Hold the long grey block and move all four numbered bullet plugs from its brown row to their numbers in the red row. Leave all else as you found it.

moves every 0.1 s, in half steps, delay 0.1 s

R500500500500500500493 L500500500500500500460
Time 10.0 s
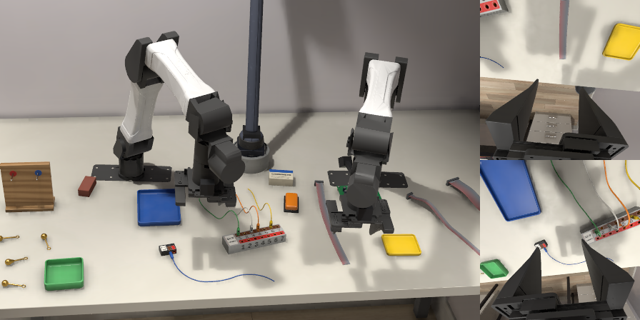C534 R494766606501600502600499503075 L574765582499600501600501500075

R500498500499496497500 L492490503499498502460
R502498501496490494500 L480476508496496503460
R501498498493482488500 L464466518497490505468
R501498494488470483500 L448460528499484506500
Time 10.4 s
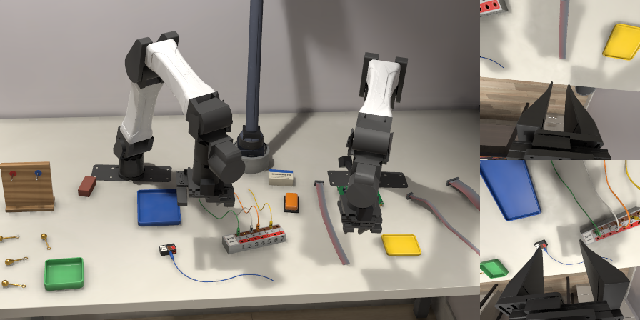C534 R495766605501600502600499504068 L574765583499600502600501501016

R503500488485456477500 L423454538501474507500
R507496481479440470500 L401448547503466508500
R511496474474426463500 L382454558505456509500
R511500472471416459500 L367468571510450507500
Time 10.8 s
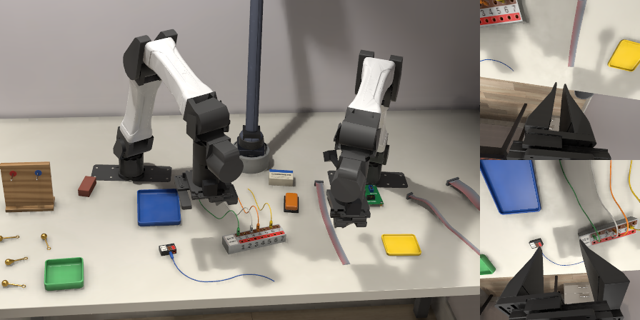C534 R494767605507600499598493521068 L566763587498600504600502508013

R514502471467408457500 L364480578514444507500
R517500470466404456500 L366490579516442508500
R519498469464402456500 L376494575517442506500
R519496469465400454500 L387494567515444505500
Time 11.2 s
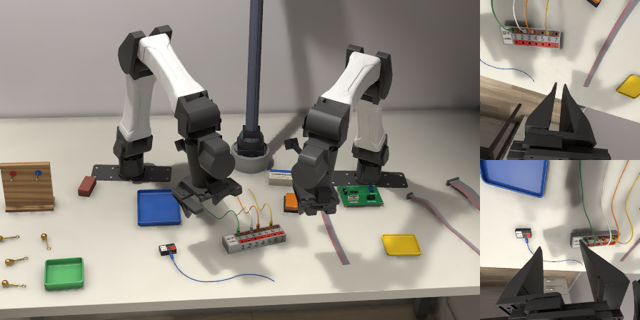C534 R495769603524597495582483555068 L548762596495600508597503526013

R519504471467400455500 L400492554513450504500
R517518475473400455500 L415496541511456505500
R519518476473400455500 L433500532509464504500
R521506475473400455500 L451506523508472502500
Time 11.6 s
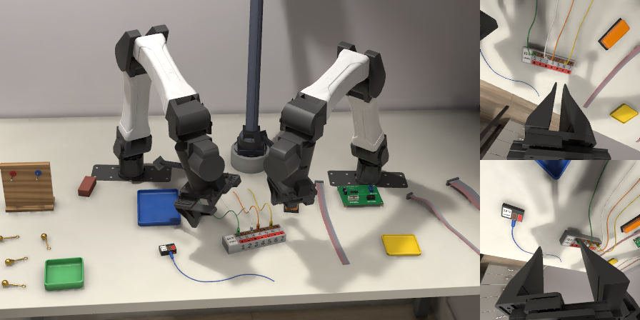C534 R496770600541591498550479584068 L535762604492599513590501543013

R524500474471400455500 L466508515
R522504477473402455500
R521504479474408458500
R518500482477416460500 L488506505
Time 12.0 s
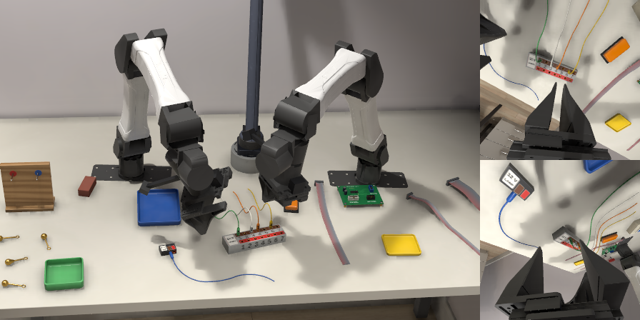C534 R497771597555583508509484598068 L531762605491599514586500551013

R516498486480426463500
R516498490484438470500
R513498495488450474500
R510498498490462480500
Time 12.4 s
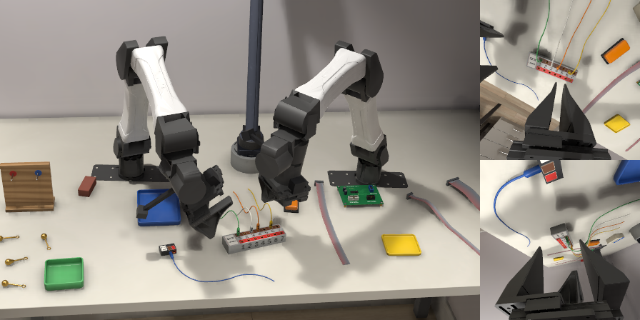C534 R498772594562576519477494597068 L531762605491599514585500552013

R507498499495474484500
hold
L490506506503498504500
hold
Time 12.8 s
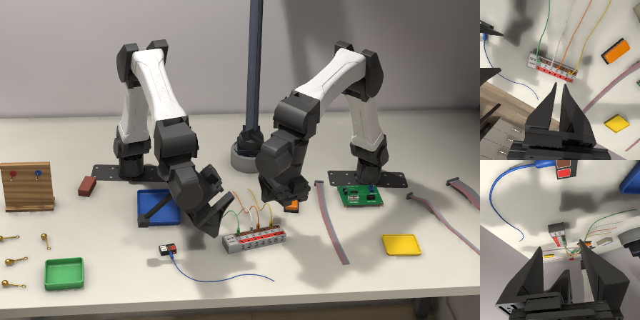C534 R499772595563574524465499594068 L531762605491599514585500552013

hold
L491504505
hold
R507508499504500495500 L493510496
R512524508508502497500 L494518486503500504500
R520544514509504495500 L494538475507502504500
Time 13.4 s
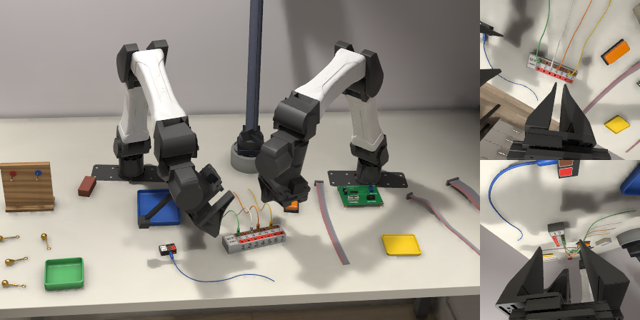C534 R499772595563573525463500593068 L530762605491598515585500552013

R530564517510506494500 L493564468513502504500
R535582519511508492500 L493590474517502502500
R546588516510508489500 L491602487515500501500
R555580511 L487592498511500501500
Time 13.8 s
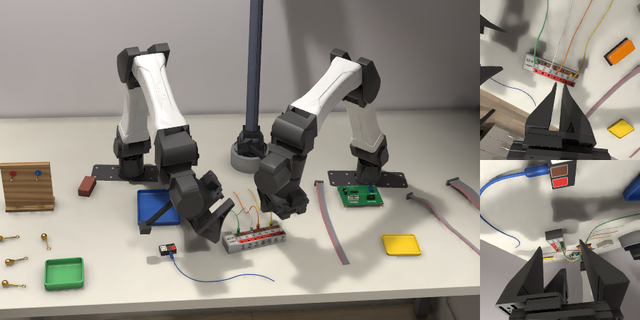C534 R501779598564572526465497594068 L531770603492598520585496552013

R558566508 L489572508508500502500
R555548507501504494500 L488552505
R545532504500502496500
R534522503
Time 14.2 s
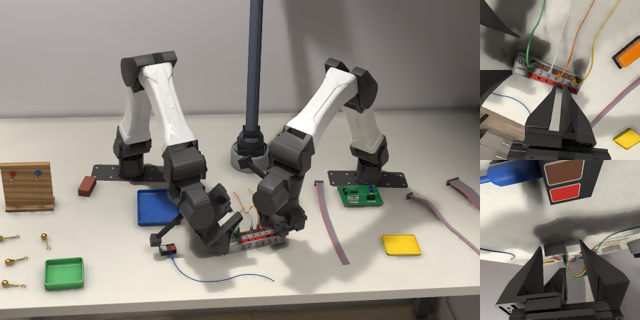C534 R507787599566571526466497594068 L530778604492597523585494552013

hold
hold
R505518509506502501500
hold
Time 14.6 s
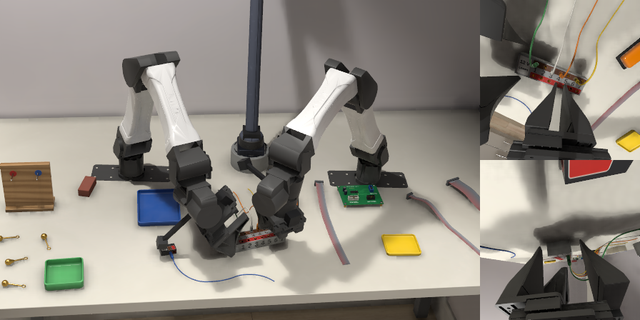C534 R510787598567570524467500594068 L529778603491597522585496552013

R503518512
R503518512506500501460
R503518512506500501460
R503518512506500501460
R503518512506500501460
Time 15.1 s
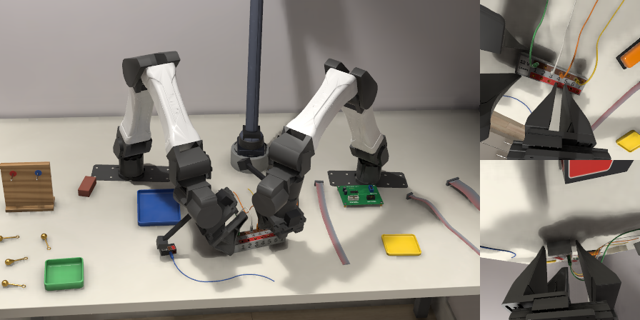C534 R510787598567570524467499594044 L529778603491597522585496552013

R503518512506500501490
R503518512506500501490
R503518512506500501490
R495528515508500506500
R481544520508500515500
R476550522509500518500
R473552523
hold
R475550523509502518500
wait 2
R452572530511500532500 L496508507500500500500
R429594536514500545500 L493500510494500499500
R404616546514500558500 L489504517494502499500
R384632555518500569500 L484512523
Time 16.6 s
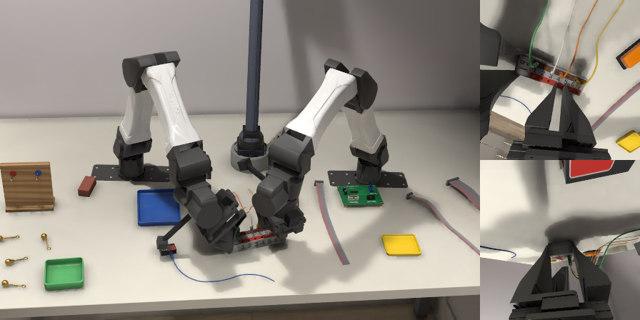C534 R509788598566571524467499594039 L530779603491597522585495552013

R381636556517498571500 L485520522495502497500
R381634556 L488526516495500497500
L493522510
L496516505496498498500
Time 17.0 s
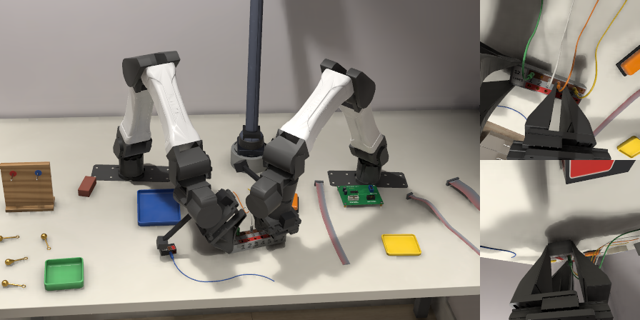C534 R509789599566571524467499594039 L528782607493597523586494551013

L497508501
hold
L497502501496498498487
hold
